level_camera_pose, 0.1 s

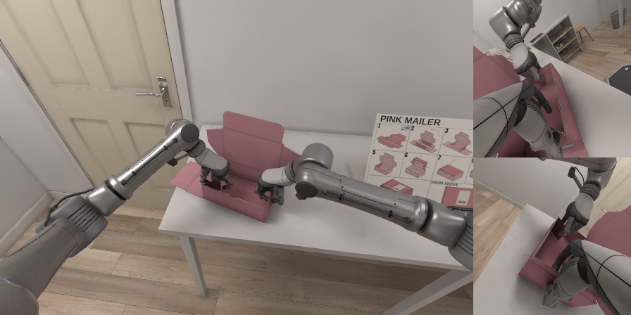R 107 601 452, 4 100 -1, -89 4 46, 2, tips 17 35 121, 21 57 119, 7 49 64, -11 47 60. L -68 597 507, 0 100 0, -97 0 23, 25, tips 15 -22 122, 17 -78 124, 7 -47 81, -11 -43 72. Base. Camera 644, 0 67 74, 100 0 0
R527650363504600499411504546002t500500500i500500500m500500500r500500500 L483649377500600500403500523025t500500500i500500500m500500500r500500500 B500500500

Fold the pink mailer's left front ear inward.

R527654362503600498411504546000t502521493i501491495m500500505 L487649372500600500404500529021t501497500
